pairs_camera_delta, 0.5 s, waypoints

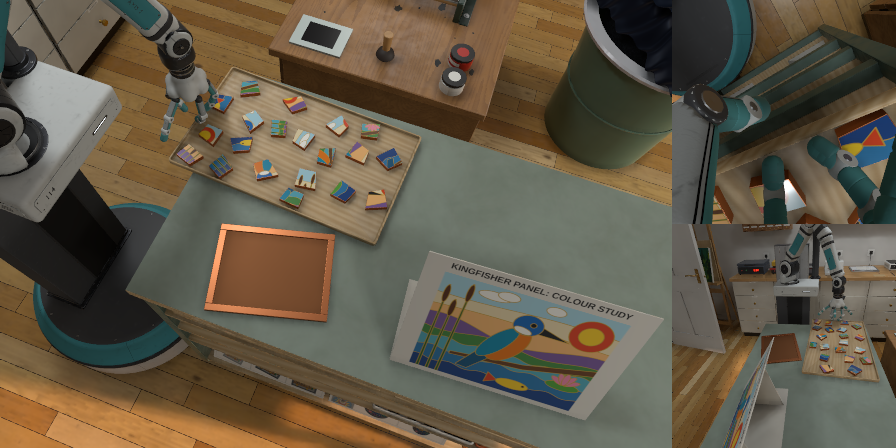R -366 -297 1332, -4 43 90, 97 25 -7, 39, tips 0 -30 147, 112 -36 129, 17 21 144, -22 14 143, -112 -36 129. Base. Camera 1113, 4 -43 -90

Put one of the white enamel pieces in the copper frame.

position x=-1 y=-9 z=-18 rotation rx=+0.0 ry=-0.2 rz=+0.1 grip=-4 index index_x=+0 index_y=+0 index_z=+0 middle middle_x=-1 middle_y=-4 middle_z=-2 ring ring_x=+1 ring_y=-4 ring_z=-2 little little_x=+0 little_y=+0 little_z=+0 | base forward=+0 left=+0 turn_left=+0.0
